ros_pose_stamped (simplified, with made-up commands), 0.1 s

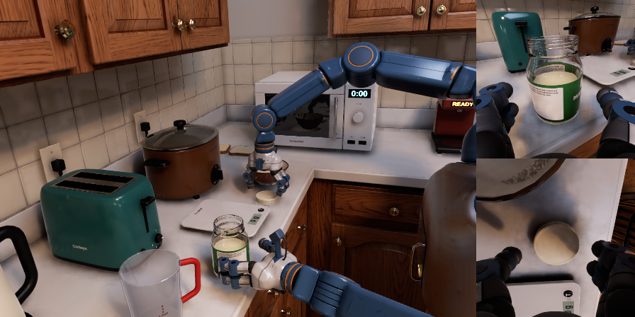R 611 -159 51, 0 0 -100, -99 13 0, 83, tips 0 -53 116, 15 53 117, -15 53 117. L 531 228 59, 91 -41 -9, -41 -91 0, 101, tips 0 63 116, 15 -61 118, -15 -61 118. Camera 274 858 531, 36 -87 -34, -93 -37 -6
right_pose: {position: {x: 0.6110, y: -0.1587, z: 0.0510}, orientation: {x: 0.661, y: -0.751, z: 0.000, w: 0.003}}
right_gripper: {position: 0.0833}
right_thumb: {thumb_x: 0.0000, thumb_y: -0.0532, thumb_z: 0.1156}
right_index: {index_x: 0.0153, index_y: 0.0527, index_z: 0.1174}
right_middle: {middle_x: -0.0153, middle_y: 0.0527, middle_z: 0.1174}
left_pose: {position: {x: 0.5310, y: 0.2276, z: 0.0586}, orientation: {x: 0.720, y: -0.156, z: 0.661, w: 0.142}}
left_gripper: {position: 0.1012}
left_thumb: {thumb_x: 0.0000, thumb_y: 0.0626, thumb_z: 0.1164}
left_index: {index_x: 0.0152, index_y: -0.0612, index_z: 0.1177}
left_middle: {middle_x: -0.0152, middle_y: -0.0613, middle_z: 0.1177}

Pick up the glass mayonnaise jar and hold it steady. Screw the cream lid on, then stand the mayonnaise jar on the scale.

right_pose: {position: {x: 0.6105, y: -0.1583, z: 0.0325}, orientation: {x: 0.661, y: -0.750, z: 0.000, w: 0.002}}
right_gripper: {position: 0.0745}
right_thumb: {thumb_x: 0.0000, thumb_y: -0.0462, thumb_z: 0.1156}
right_index: {index_x: 0.0153, index_y: 0.0477, index_z: 0.1174}
right_middle: {middle_x: -0.0153, middle_y: 0.0477, middle_z: 0.1174}
left_pose: {position: {x: 0.5589, y: 0.2156, z: 0.0542}, orientation: {x: 0.721, y: -0.155, z: 0.661, w: 0.141}}
left_gripper: {position: 0.0948}
left_thumb: {thumb_x: 0.0000, thumb_y: 0.0586, thumb_z: 0.1164}
left_index: {index_x: 0.0152, index_y: -0.0573, index_z: 0.1177}
left_middle: {middle_x: -0.0152, middle_y: -0.0573, middle_z: 0.1177}
